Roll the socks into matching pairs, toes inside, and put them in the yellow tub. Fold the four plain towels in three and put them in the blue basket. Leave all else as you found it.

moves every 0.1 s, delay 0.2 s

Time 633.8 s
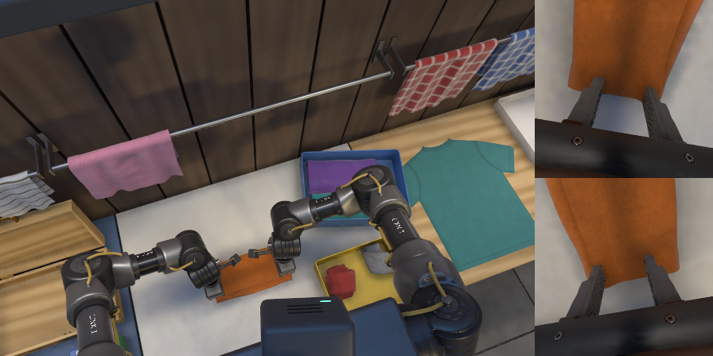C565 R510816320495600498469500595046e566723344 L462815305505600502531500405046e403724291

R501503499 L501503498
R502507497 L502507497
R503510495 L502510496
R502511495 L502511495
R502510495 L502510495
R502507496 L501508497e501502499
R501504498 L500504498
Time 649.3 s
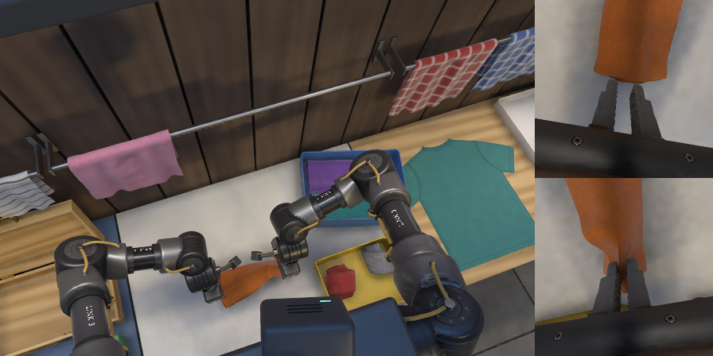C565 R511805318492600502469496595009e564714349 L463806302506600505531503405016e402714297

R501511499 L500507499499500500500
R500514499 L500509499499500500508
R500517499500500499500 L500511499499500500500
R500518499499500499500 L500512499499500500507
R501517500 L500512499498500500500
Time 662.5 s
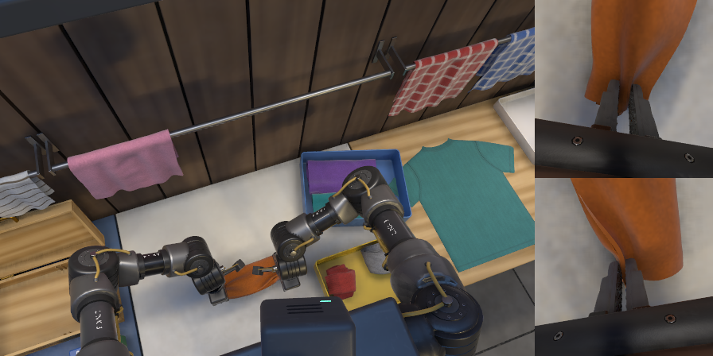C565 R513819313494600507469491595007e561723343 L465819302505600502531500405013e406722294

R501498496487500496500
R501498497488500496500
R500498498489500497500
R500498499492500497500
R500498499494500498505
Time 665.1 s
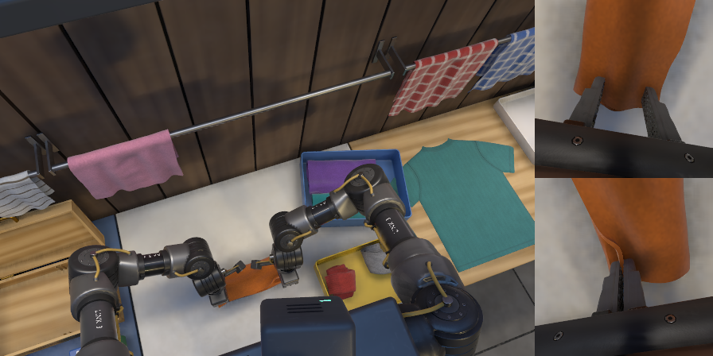C565 R513818312499600494469505595003e562722344 L465817301504600504531503405044e406722294

L501498498
hold
L501500499500500500505
L500500500
hold
L500500500500500500497
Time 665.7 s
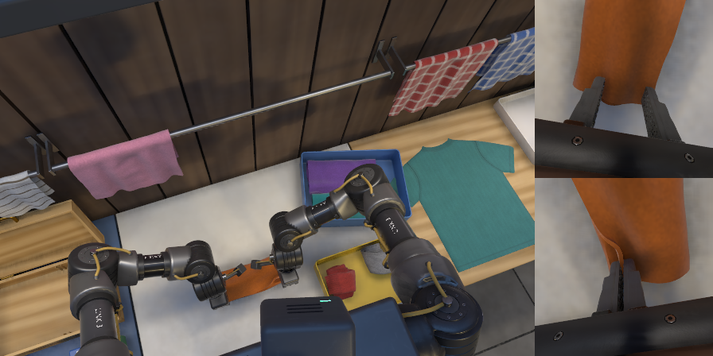C565 R513818312498600494469505595003e562722344 L466815299504600507531505405049e406721295

hold
hold
L501501495502500501497
L502502490504500502493
L503503485506500503500
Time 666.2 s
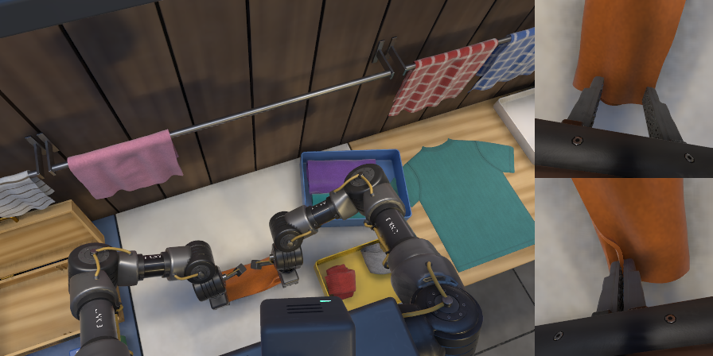C565 R513818312498600494469505595003e562722344 L465815299503600507531506405043e406721295

L504504484507500504497
L504505485508500504500
L503506488507500503500
L502507493507500502500
L500509497505500502500
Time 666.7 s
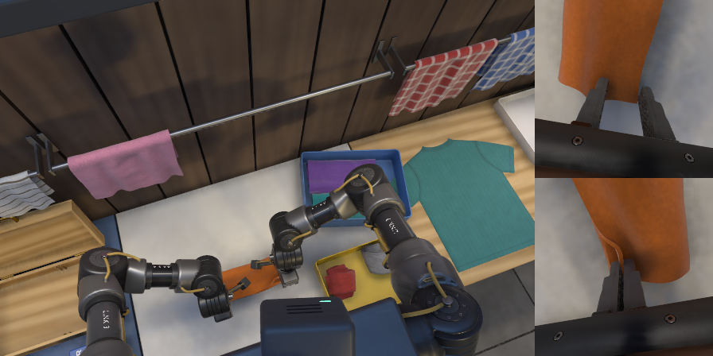C565 R513818312498600494469505595003e562722344 L467817292498598518531518406036e411727293

L500509499504500502500
L500508500503500501503
L500505500
L499502500500500500493
L499500501
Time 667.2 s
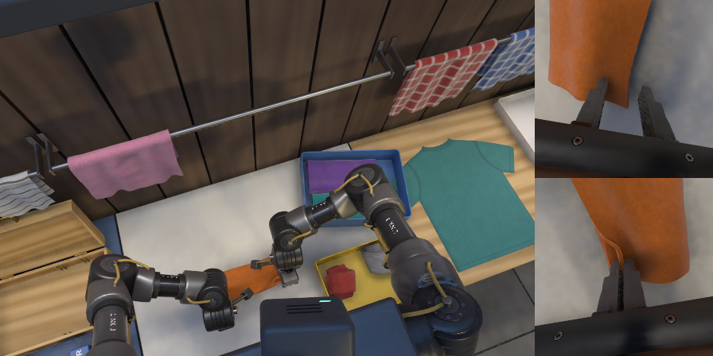C565 R513818312499600494469505595003e562722344 L467820291496597525530525408036e413731291

L499499503499500500484
L499499504498500499500
L499499504497500499493
L499498503497500499500
L499498502497500499496
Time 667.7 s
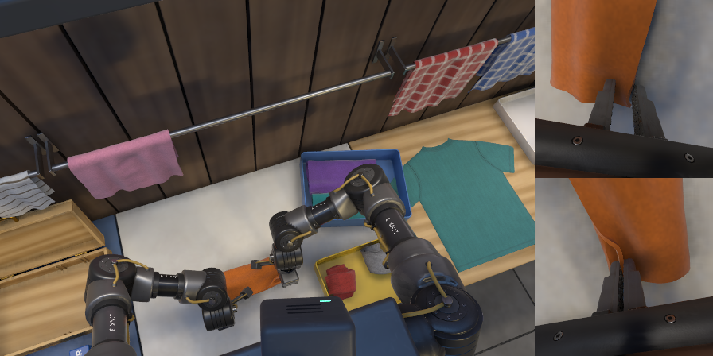C565 R513818312498600494469505595003e562722344 L467820292496597524530524408015e412730292

L499498503496500499500
L499498503496500499496
L499498503495500498500
L499499503494500498500
L499499503494500498500e497492505
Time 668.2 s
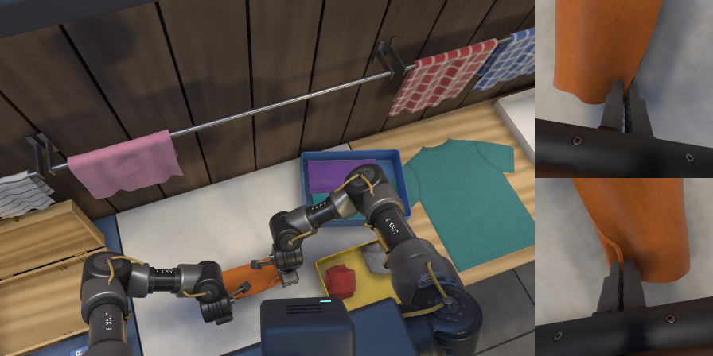C565 R513818312498600494469505595003e562722344 L466819294498598518530518406004e410727293

L500499502494500498500
L500499502496500498500
L500499501497500499500
hold
hold
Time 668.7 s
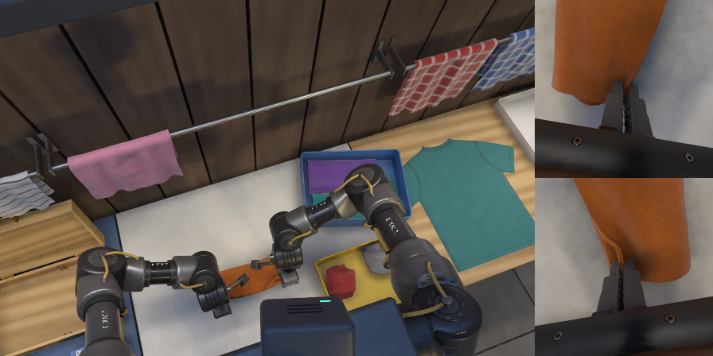C565 R513818312498600494469505595003e562723344 L466819295501600509531509405004e408725294

hold
R499494502501500501500e499494504 L499494501
R499487503503500502500 L498487503501500499500
R498479504505499504500 L496479505502500498500
R497475505506499504500 L495475506502499498500
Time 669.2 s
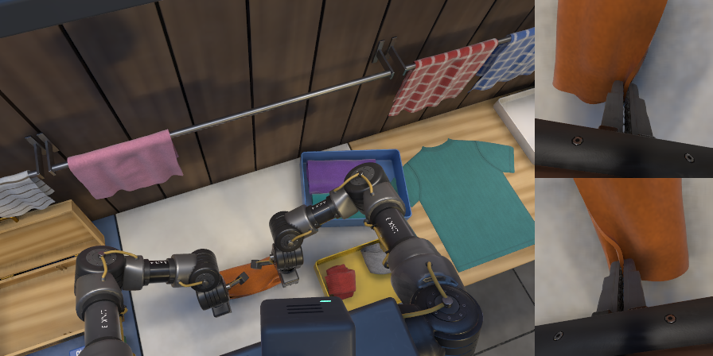C565 R513816313497600496469503595003e562721345 L466816295502600508531507405004e408723295

R497473506506499504500 L496472506502499499500
R497473506506499504500 L496472507502499499500
R498477505505499504500 L497477506502500499500
R498483504504500503500 L497482504501500499500
R499491502 L499490502
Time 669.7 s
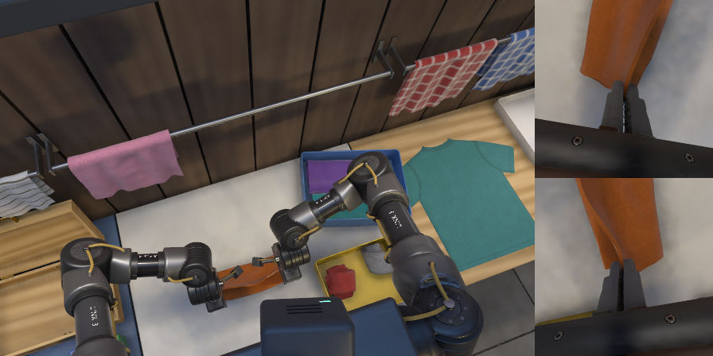C565 R511804315490599505468493594003e563715348 L464805298504599512532510406004e404716297

hold
L500500500
hold
hold
R498492504501500501500 L498492504502500500500
R496483508503500502500 L496483509503500500500
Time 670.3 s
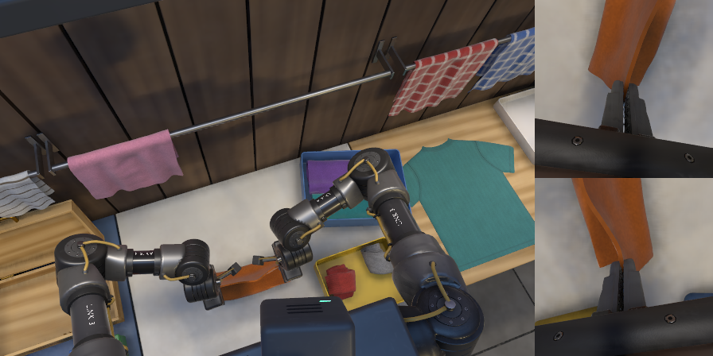C565 R511801316489599507468490594003e563713349 L463801299505599512532510406004e402713298

R494473514504499503500e493473510 L493473514504500500500e496472510
R492467517505499503500e487459514 L491467517505500500500e497458516
R490460521505500503500e488454514 L489460520507501501500e496453516
R489456523506500504500e488450512 L488456522507501501500e496448514
R489453524506500504500e489446510 L488453524507500501500e497445510
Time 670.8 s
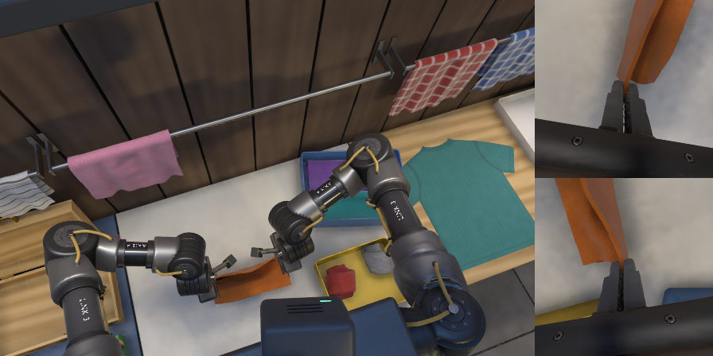C565 R508787323484598513468482593003e559698355 L460787306504598521532518407004e400698303

R488452525507500504500e493447507 L487452526508500501500e495446507
R488453526507500504500e498454504 L487454525508500501500
R488456526507499503500e500458502 L487456525507500501500
R489460526507499503500e499454500 L487460525507500502500
R488462525507500503500e499456498 L488462525507501502500e494462495
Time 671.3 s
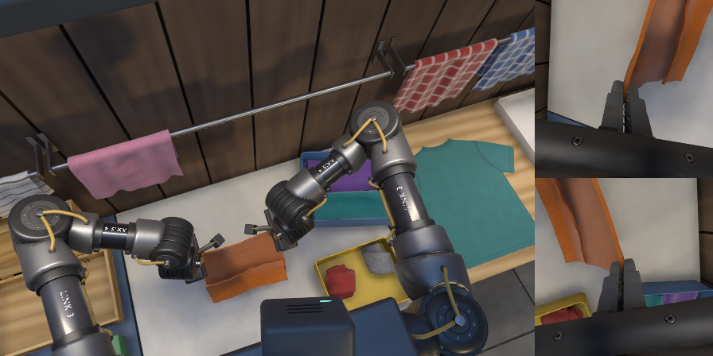C565 R502766334478595523469471591003e557678358 L454766317503595532531529410004e398678306

R489465526506500503500e502463497 L488465525506501502500e495459493
R488465527506500502500e505471497 L487465527506500502500e494462491
R487465529507500502500e505474497 L487465529507500502500e493468489
R487466529508500503500e504477496 L487466529507500502500e492476489
R486468528507500503500 L486467528507500503500
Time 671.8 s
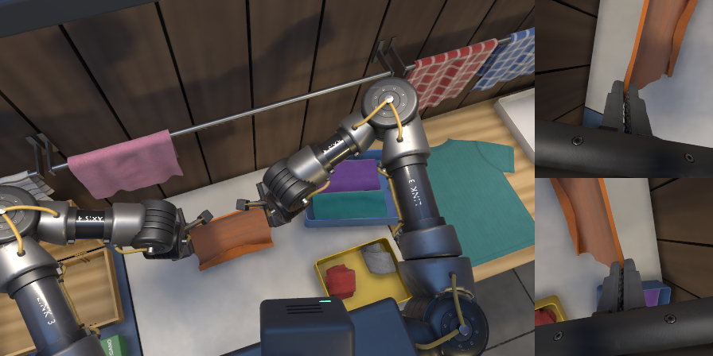C565 R496748347474591533470460587003e558658357 L448748330500591542530540413004e394658303

R486469527507500502500 L486469527507500503500
R488472525506500502500 L488472525506500502500
R490475522506500502500 L490475522505500502500
R492479518505500502500 L492480518505500501500
R494485514 L494485514504499501500
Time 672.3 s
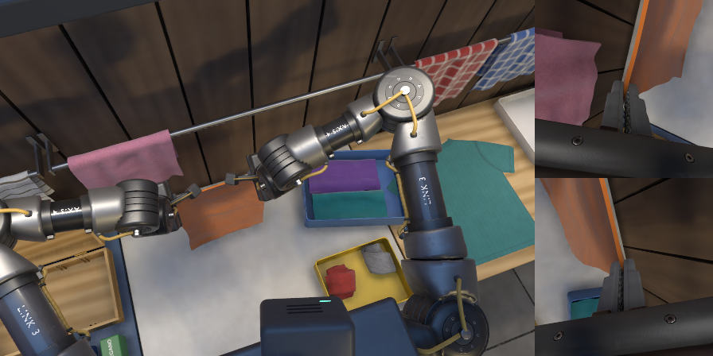C565 R490732361470585543472449581003e560648355 L441733344497585552528551418004e390648297

R497491508502500501500 L497492507
L499496503
hold
hold
hold
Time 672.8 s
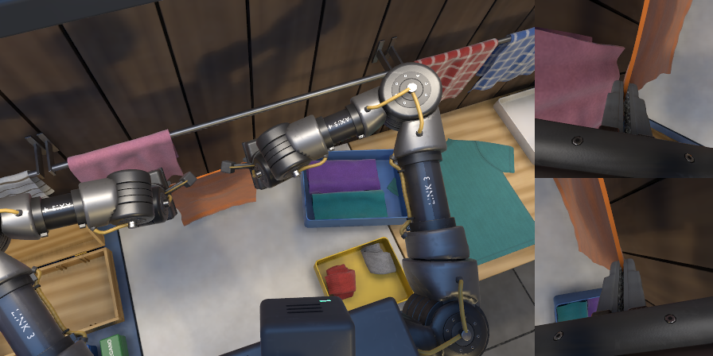C565 R488727366469583546473446579003e561645355 L439727349496583556528554421004e389645295

hold
hold
R499500499
hold
hold
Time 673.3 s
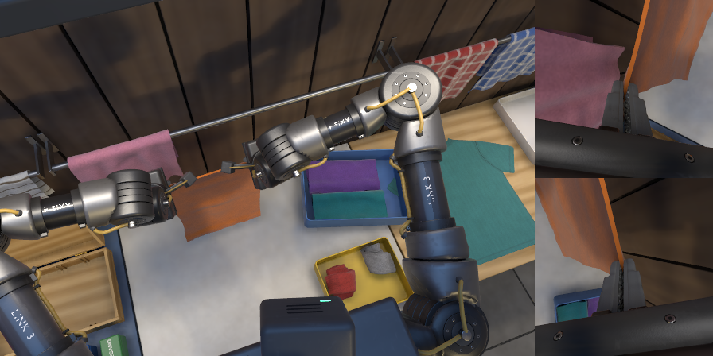C565 R488727366469583546473446579003e561645355 L439727349496583556528554421004e389645295

R500500500
hold
hold
hold
hold
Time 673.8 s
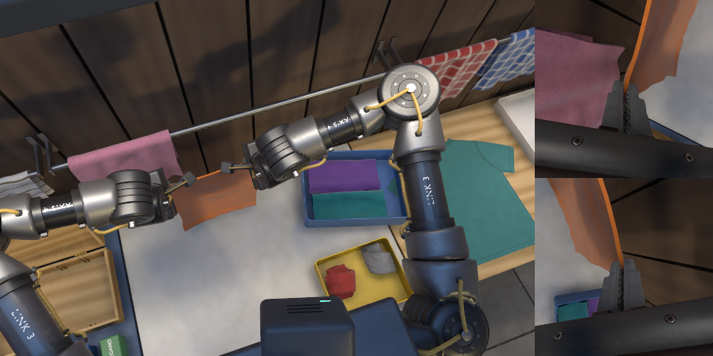C565 R488727365469583546473446579003e561645355 L439727349496583556528554421004e389645295

R499506501501500500500 L499506501501500501500
R499513503502500500500 L498513503502500501500
R498518505503500501500 L498519505502500501500
R499519504 L498520504502500500500
R501518498500500500500 L501518497500500500500
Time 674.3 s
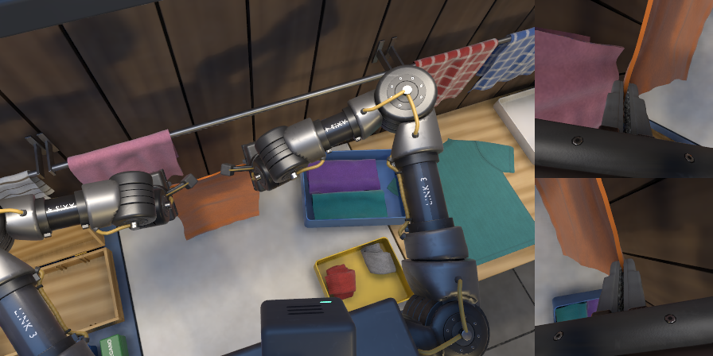C565 R487730366469582548473444578003e560647355 L439730349495582557527556422004e389647296

R505515489498500499500e497506501 L505514489498500499500
R508512481496500499500e496502500 L509512481496501499500e505502504
R510512476495500499500 L510513476495500498500e507500505
R511516474495500498500 L511516474495500498500e507504506
R511521474495500498500 L511520474495500498500
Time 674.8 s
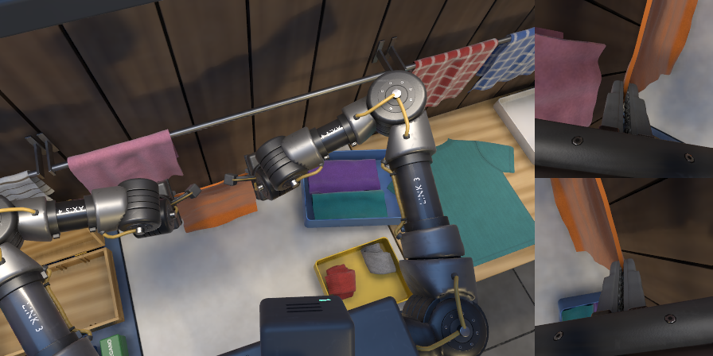C565 R489739362470584545473447580003e558653356 L441739345496584555527553420004e389653298

R511526473495500498500 L511525473494500498500
R512529472495500498500 L511529472494500499500
R513532470494500498500 L513532471495500499500
R513533470494500498500 L514533469495500498500
R513533470494500498500 L513533469494500498500
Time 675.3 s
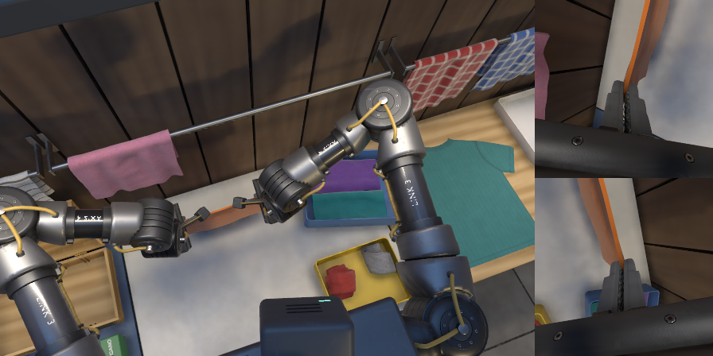C565 R495751349472588538471454584003e555659357 L446751332498588547529545416004e393658302

R513533470494500498500 L513533470494500498500
R513533469494500498500e491526499 L513534470494500497500
R513534469493500498500e494528498 L513534470494500497500
R513535469493500498500e499534499 L513535469493501497500
R513535469492500498500e504537498 L513535469493501497500
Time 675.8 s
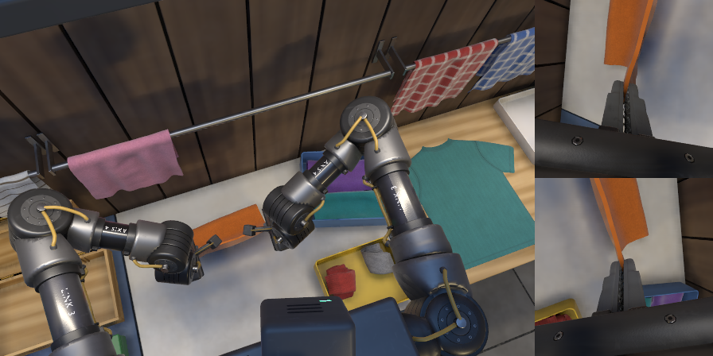C565 R501767333475592529470464588003e551673357 L453767317502592538531536412004e399673307

R514534469492499498500 L513534469493500496500
R514534469492499499500 L513534469493500496500e499537492
R513531469492499499500 L513531469493500496500e498535491
R513528469492500499500 L513528470493501496500e497532489
R513525469492500499500 L513525469493501496500e497530488
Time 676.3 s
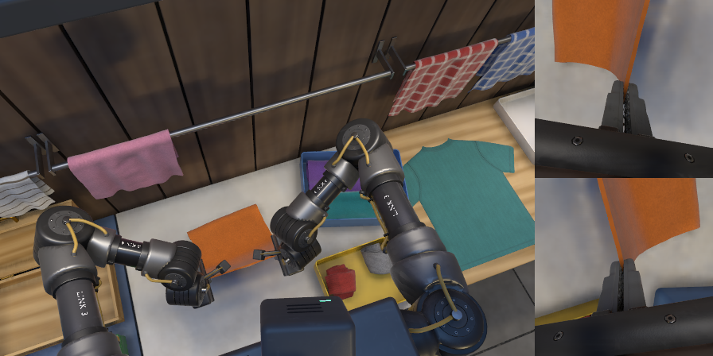C565 R508785318477596516468477592003e553691355 L459785301508596527532523408004e401692306

R513522469492500499500 L513522468493500495500e497528487
R514521468491500499500 L513520468493500495500
R513518469492500500500 L513518470494500495500
R511514475493500500500 L511514475495500496500
R509511480494500500500 L509511480496500497500
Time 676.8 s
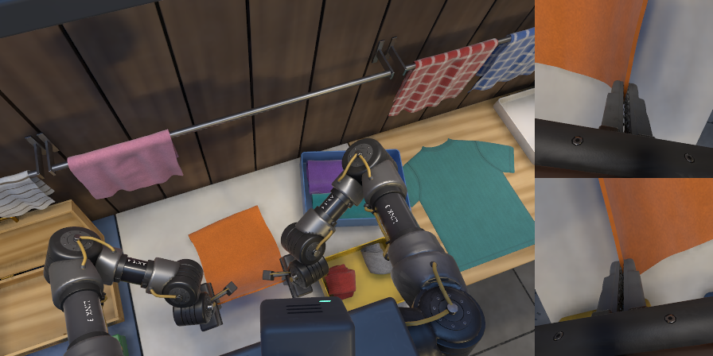C565 R515798301479598502468491594003e561709351 L466798284516598514532508406004e400710298

R505506489 L505506489
hold
R500500499 L500500499499500500500
hold
hold
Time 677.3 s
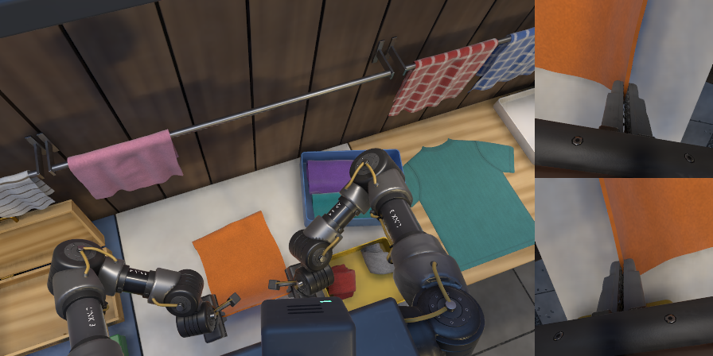C565 R517801296479598497468496595003e565713349 L469801279518598510533504406004e399714296

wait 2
R501496498499500499500 L501496498499500499500
R502491496498500499500 L502491496498500499500
R503486493496500499500 L503486493497500499500
R504484491495500499500 L504484491496500499500
R505483491495500498500 L504482490495500499500
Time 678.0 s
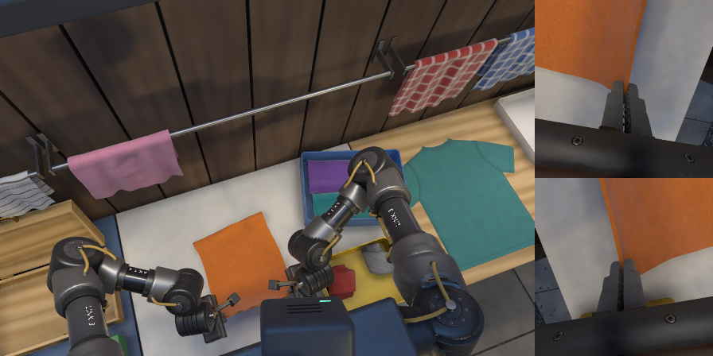C565 R518798295480598495468498595003e563712350 L469798278519598508533502405004e399713296

R504482490496500498500 L504482491495500499500
R503484492496500498500 L503485492496500499500
R502488494e492487504 L502489494497500499500
R501494496498500499500 L501493496
R501498498
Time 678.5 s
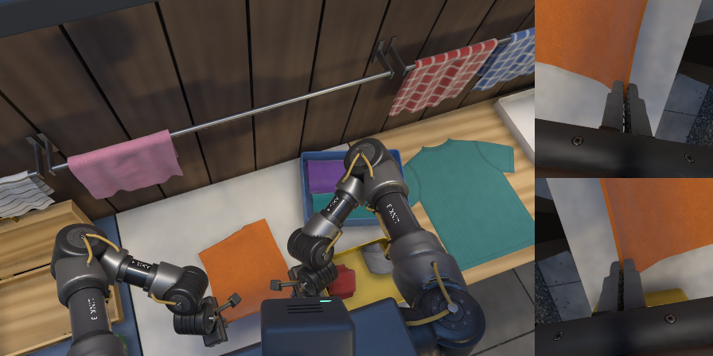C565 R520790290482598488468506595003e559705352 L471790273521598501533494406004e403706302

hold
hold
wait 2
R499499501 L500499501
R497493507502500501500 L497493507502500501500
R494486515505500501500 L494486515505500502500
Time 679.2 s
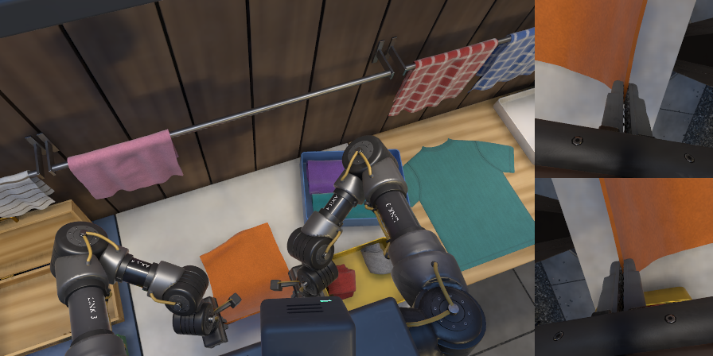C565 R520789290483598487468507595003e559704353 L471789273522598500533493406004e403706302

R490477524508500502500 L490477524507500503500e506467515
R487471530510500502500 L487471530509500504500e509457518
R484466535511500502500 L484466536511500505500e510448518
R483463538512500502500 L484464538511500506500e510447515
R483462540513500503500 L483462540511500506500e505448507
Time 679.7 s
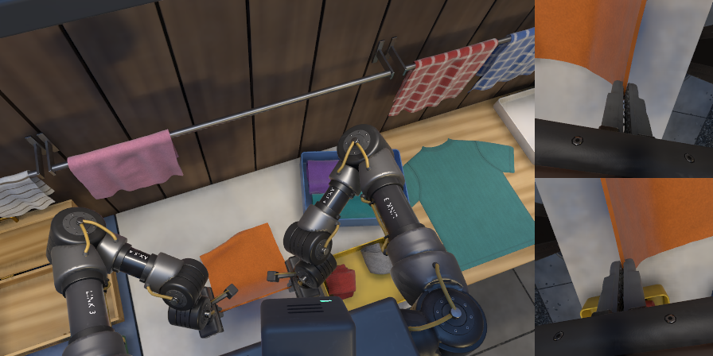C565 R516779300480598498468495595003e551688356 L467779283517598511533505406004e406689309

R483463540513500503500 L483463540511500506500e503446503
R483464539511500502500 L483464539511500505500e498449499
R484465538510500502500 L484465537510500504500e493455494
R484464538510500502500 L484464537508499504500
R484463539510501502500 L484462539508499504500
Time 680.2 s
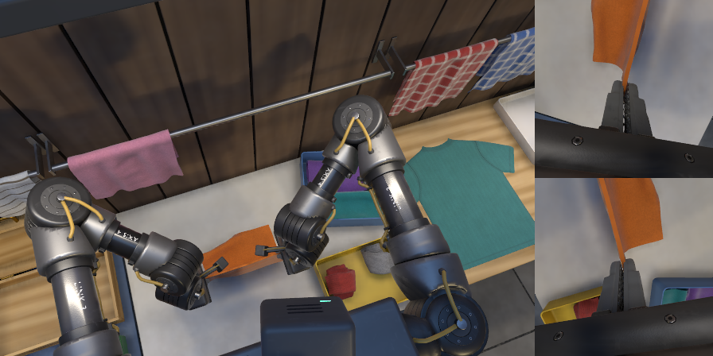C565 R508762318476596516469477592003e547668356 L459762301509596528531524408004e407667311

R483463539509501502500 L484462540508500504500
R483464539509501502500 L483463539508500504500
R484467538508500501500 L483467539508499504500
R484472538508500501500e509480496 L484472538507499504500
R485480537507500502500e509488498 L485481536507500503500
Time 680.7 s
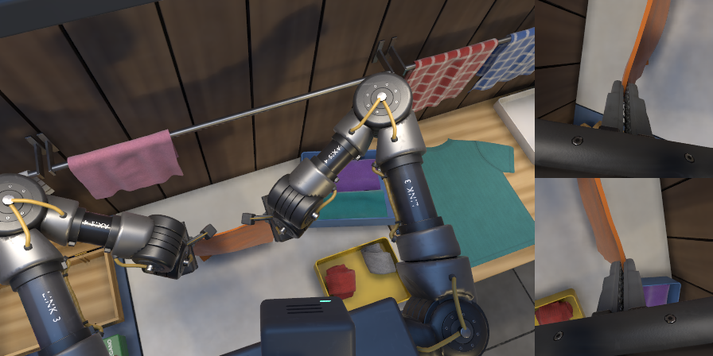C565 R500744337474591531470462587003e553651355 L451744321502591541530538413004e399649304

R485486536507500503500 L485487535507500503500
R485490535507500503500 L484492536507500503500e491502494
R485492536508500503500 L484494536507500502500e491504494
R486493534507500502500 L485495534506500502500e491507495
R488494529506500502500 L487496529506500502500e491508496
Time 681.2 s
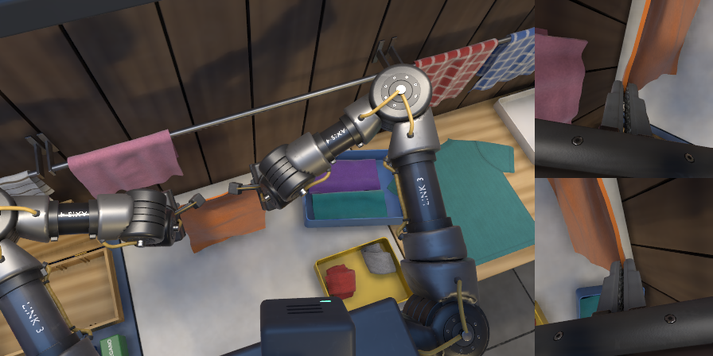C565 R492734356471586542472450582003e558646354 L443735339497586551528550418004e393645298

R491496521504500502500 L492498520
R495500512 L495501511503500500500
R498507504501500501500 L499507504
R501513499 L500513500
R501516497 L501517497
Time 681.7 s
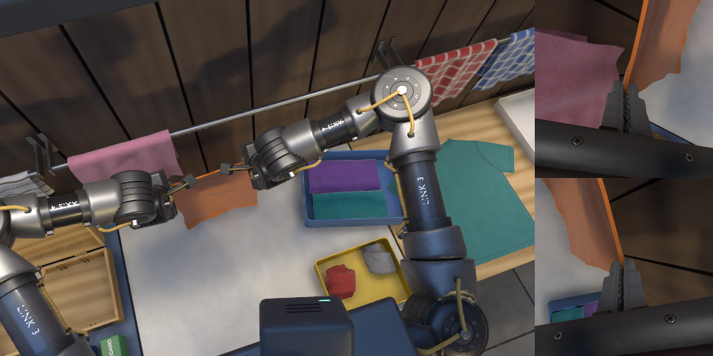C565 R486733369468582549473443578003e559649355 L438734352495581558527557422004e389649297

R502515495 L502516496
R504512491499500499500 L504512491499500500500
R507508485498500499500 L507508485497500499500
R509506479496500499500 L509506479496500499500
R510505477496500499500 L510505476495500499500
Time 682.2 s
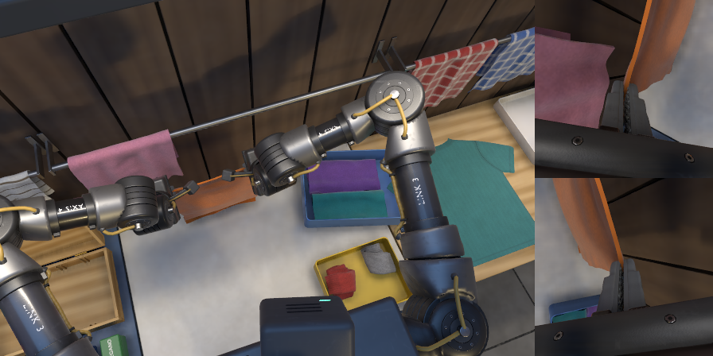C565 R487739367469582548473443578003e558653356 L439740350495581558527557422004e389654298

R509504479496500498500 L509504478496500499500e509495505
R507504483496500498500 L507503483496500499500e506495503
R504502490 L504502491e504497502
hold
hold
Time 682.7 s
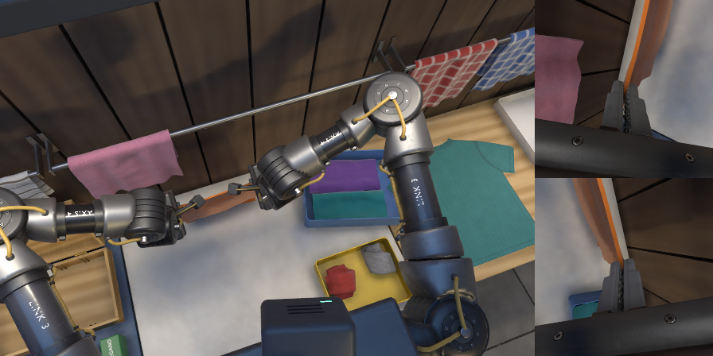C565 R491742357470585543472449581003e557653356 L443743340497585552528551419004e392653300

hold
R500500500
hold
hold
hold
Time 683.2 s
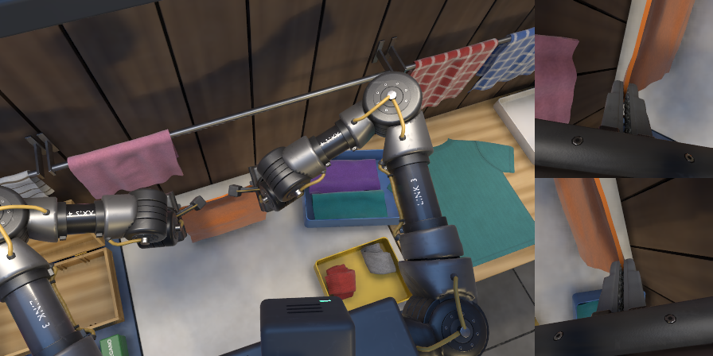C565 R492742356471586542472450582003e557653356 L443743340497586551528550418004e392652300

hold
R503507493499500500500 L503507493499500499500
R506514486498500499500e493506500 L506514485498500499500
R510523478497500499500e489511500 L510522477497500499500
R512528472496500499500e489517501 L512527473496500499500
